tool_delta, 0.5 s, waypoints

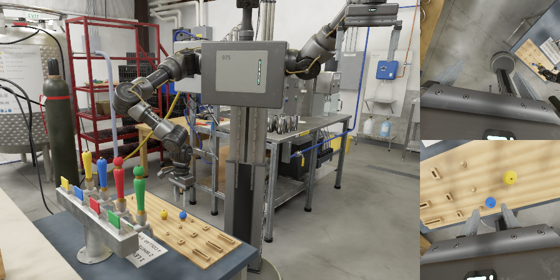R -110 556 1087, 0 100 0, -68 0 73, 47. L 392 -16 773, 0 100 0, -95 0 31, 110. Base. Camera 655, 0 26 97, 100 -1 0

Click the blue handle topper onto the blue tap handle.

R494500571500500501500 L500501500 B500500500
